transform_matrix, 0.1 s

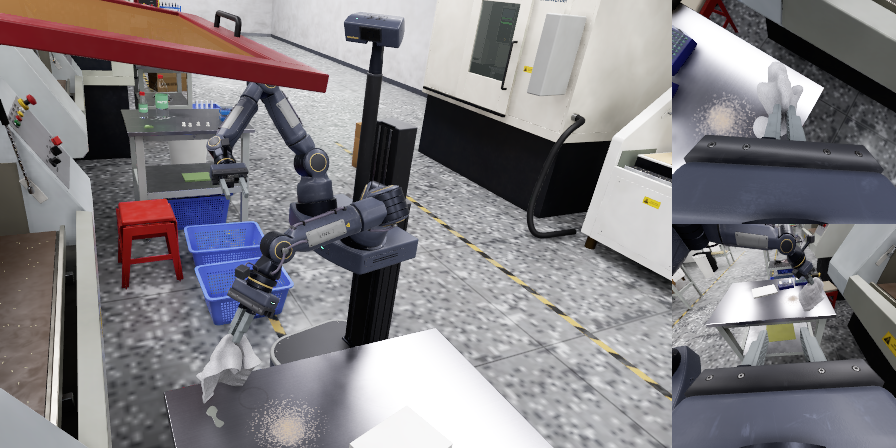R 472 7 1091, 16 93 -34, 99 -17 0, 46. L 691 457 950, 56 17 -81, 28 -96 -1, 7. Camera 1095 1296 1686, -56 -71 -43, -81 58 9
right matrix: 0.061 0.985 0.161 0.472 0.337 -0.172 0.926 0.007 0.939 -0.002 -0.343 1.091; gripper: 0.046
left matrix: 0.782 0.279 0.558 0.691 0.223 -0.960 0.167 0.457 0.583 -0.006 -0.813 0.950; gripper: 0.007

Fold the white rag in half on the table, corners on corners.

right matrix: 0.060 0.985 0.161 0.472 0.337 -0.172 0.926 0.007 0.940 -0.002 -0.342 1.091
left matrix: 0.739 0.320 0.592 0.717 0.250 -0.947 0.201 0.485 0.625 -0.001 -0.780 0.923; gripper: 0.005
